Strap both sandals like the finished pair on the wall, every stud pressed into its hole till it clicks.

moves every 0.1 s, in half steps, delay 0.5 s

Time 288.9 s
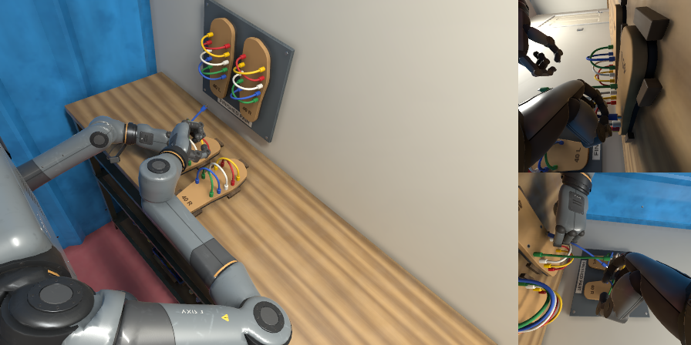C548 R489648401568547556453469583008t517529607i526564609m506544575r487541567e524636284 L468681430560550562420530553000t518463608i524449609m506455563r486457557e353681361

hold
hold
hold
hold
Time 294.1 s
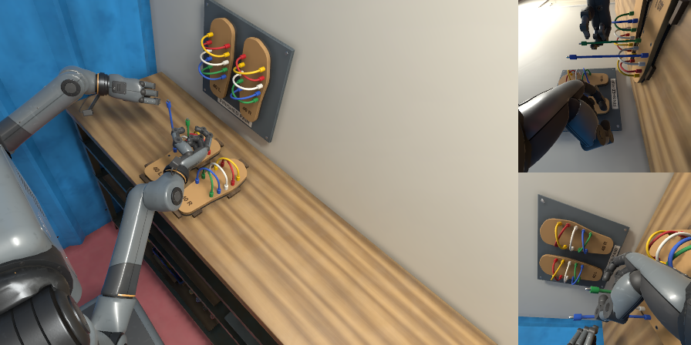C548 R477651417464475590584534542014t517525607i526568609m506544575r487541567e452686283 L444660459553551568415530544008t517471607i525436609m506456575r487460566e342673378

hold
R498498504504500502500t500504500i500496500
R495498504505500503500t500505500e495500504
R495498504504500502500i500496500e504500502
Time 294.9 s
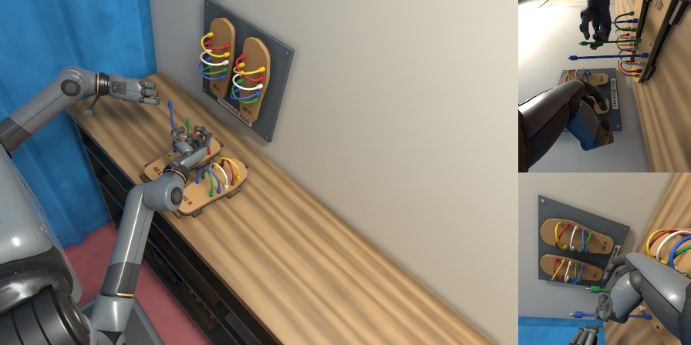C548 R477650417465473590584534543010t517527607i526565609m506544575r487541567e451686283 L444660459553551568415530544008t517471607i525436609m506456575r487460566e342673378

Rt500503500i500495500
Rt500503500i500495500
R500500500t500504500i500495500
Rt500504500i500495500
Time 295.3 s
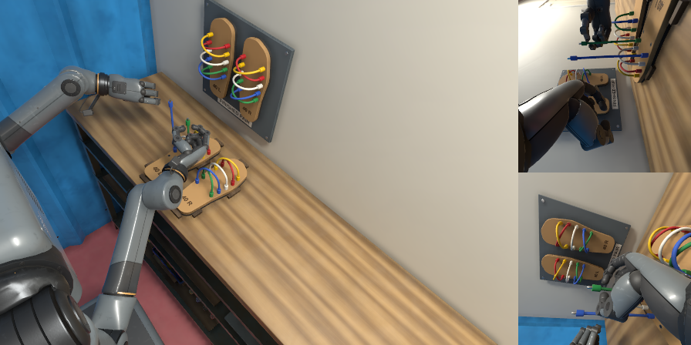C548 R476650418465473589584534543005t517530607i525560609m506544575r487541567e452686283 L444661459553551568415530544008t517471607i525436609m506456575r487460566e342673378

Rt500504500i500495500
Rt500504500i500495499
Rt500505499
Rt501507497i500494496
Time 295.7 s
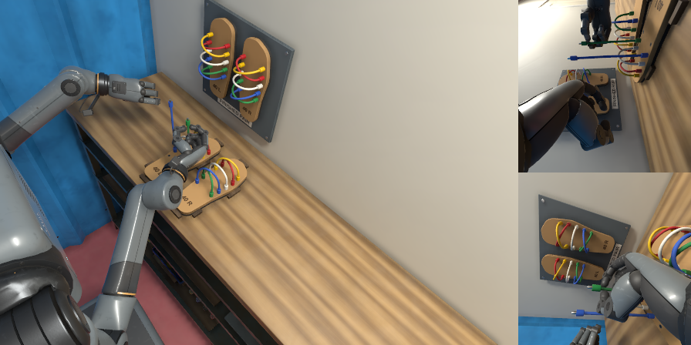C548 R476650418465473589584534543000t517533608i525554609m506544575r487541567e452686283 L444661459553551568415530544008t517471607i525436609m506456575r487460566e342673378

Rt503518489i499484487m500500497r500500498
Rt504523486i499480483r500500497
Rt503519489i499483487m500500497
Rt502516491i499485489m500500498r500500498
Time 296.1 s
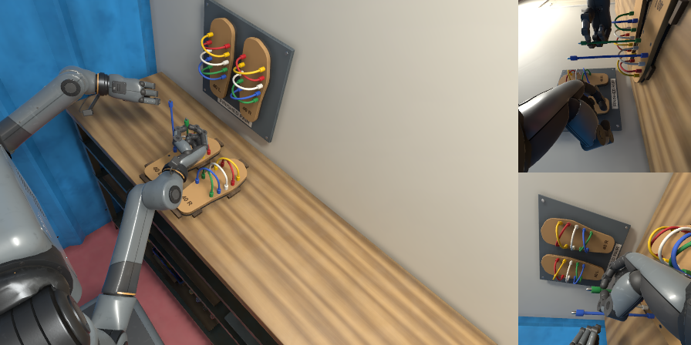C548 R476650418465473589584534543000t517535609i524551610m506544575r487541567e452686283 L444661459553551568415530544008t517471607i525436609m506456575r487460566e342673378

Rt501510494i500492493m500500499
R500498500503498499500t500498499i501506498m500500502r500500502
Rt499490500i501516499m500500504r500500503
R500500500500500500500t499487501i501517500r500500503
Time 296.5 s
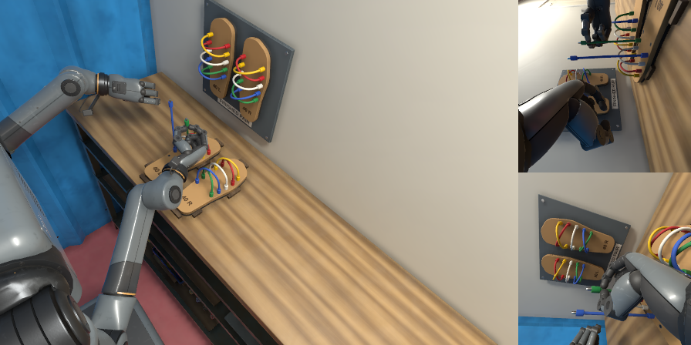C548 R476650418465473589584534543000t518536608i524551610m506544572r487541564e452686283 L444661459553551568415530544008t517471607i525436609m506456575r487460566e342673378

Ri501512501
Rt500496500i500504501
hold
R502500496
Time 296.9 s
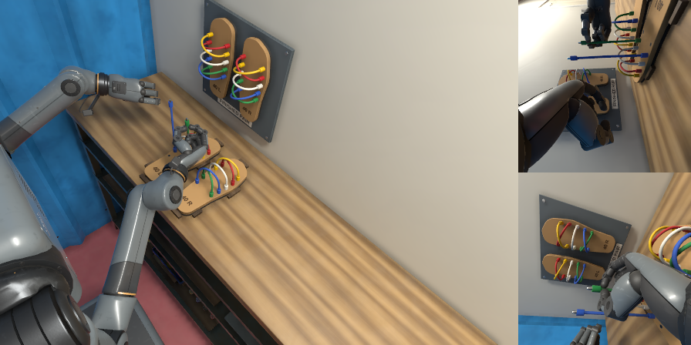C548 R476650418464472589583533544000t518534607i525557608m506544573r487541565e453686283 L444661459553551568415530544008t517471607i525436609m506456575r487460566e342673378

R504500488
R507500483
R505500487
hold
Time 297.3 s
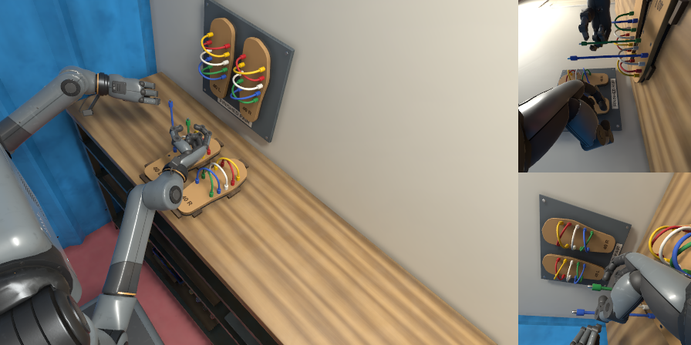C548 R476650418464472589583533544016t517524608i526569609m506544575r487541566e453686283 L444661459553551568415530544008t517471607i525436609m506456575r487460566e342673378

hold
hold
hold
hold
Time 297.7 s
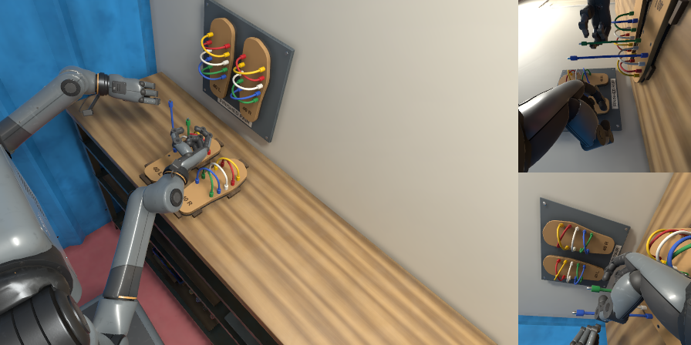C548 R477650415464472589583533544015t517524608i526569609m506544575r487541566e454686281 L444660459553551568415530544008t517471607i525436609m506456575r487460566e342673378

R498502512498500499500t500505500i499494500
R494502524
R494502520498500499500i499494500e502498517
R498502508i499494499e508500506
R499500502t500501500i499494500e506500501
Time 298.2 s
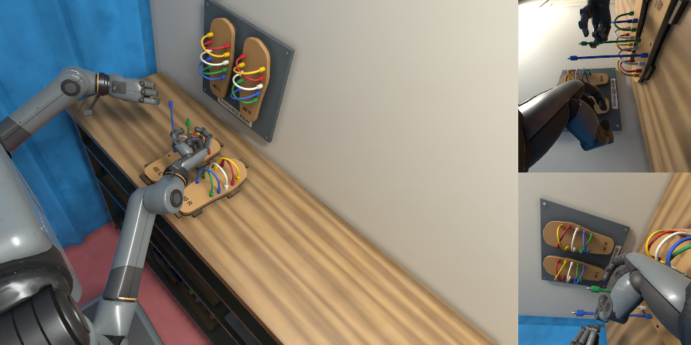C548 R477650415464472589583533544015t517524608i526569609m506544575r487541566e454686281 L444661459553551568415530544008t517471607i525436609m506456575r487460566e342673378

Rt500502500i499495500e503500499
Rt500503500i499495500
R500500500t500503500i499494500
Rt500504499i499494499
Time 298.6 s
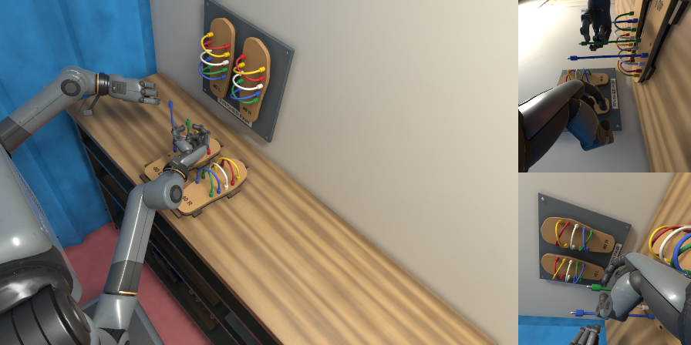C548 R476651419464473589584533544008t517529608i525562609m506544575r487541566e454686284 L444661460553551568415530544008t517471607i525436609m506456575r487460566e342673378

Rt500505499i499495499
Rt500505499i499495498
Rt500505500
Rt501511494i499490493m500500499r500500499
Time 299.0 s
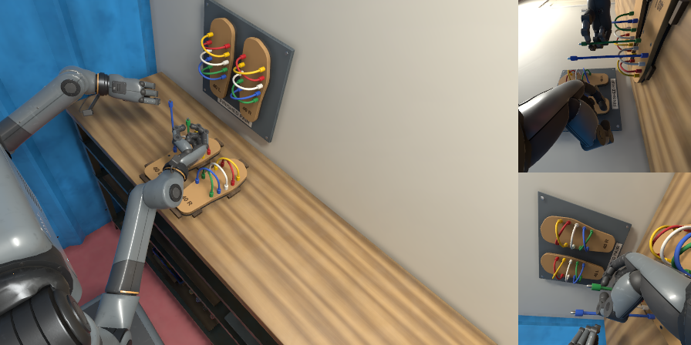C548 R476651419464473589584533544002t517531608i525555609m506544575r487541566e454686284 L444661459553551568415530544008t517471607i525436609m506456575r487460566e342673378

Rt504522487i499480484m500500497r500500497
Rt505529480i498475476
Rt504526483i498477479m500500497r500500497
Rt504522487i499480484m500500497r500500497
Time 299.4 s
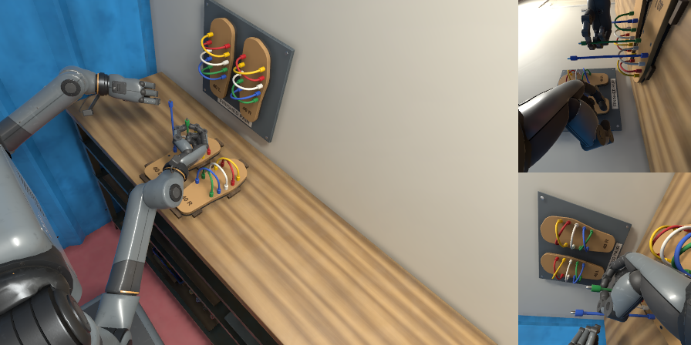C548 R476651419464473589584533544000t517534608i524551610m506544575r487541566e454686284 L444661459553551568415530544008t517471607i525436609m506456575r487460566e342673378

Rt503518491i499484489m500500497
Rt502514494i499487492m500500497r500500497
Rt501513494i499488492m500500497
Rm500500497r500500497
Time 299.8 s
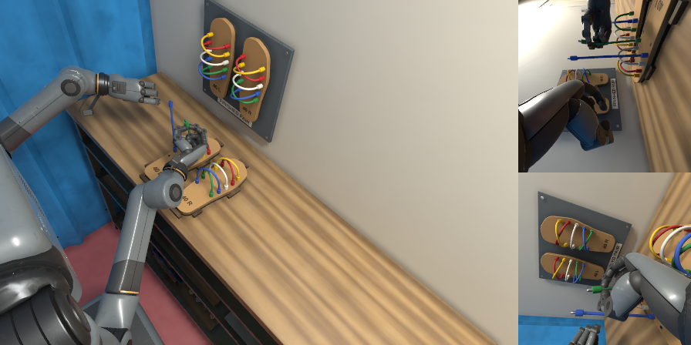C548 R476651419464473589584533544000t518536606i524549608m506544572r487541564e454686284 L444661459553551568415530544008t517471607i525436609m506456575r487460566e342673378

Ri499487491m500500497
R498500499498502499500t502514493m500500497r500501497
R488500501495502488500
R476498503491502475500m500501498
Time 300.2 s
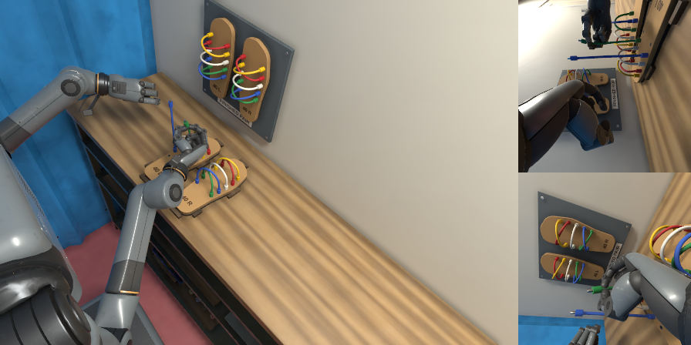C548 R476651419464473589584533544000t518536607i524550608m506544568r487541561e454686284 L444661459553551568415530544008t517471607i525436609m506456575r487460566e342673378

R469500506489502465500r500501499
R468502506487502461500e519498503
R468506506486502459500e530498502
R465508506485502456500
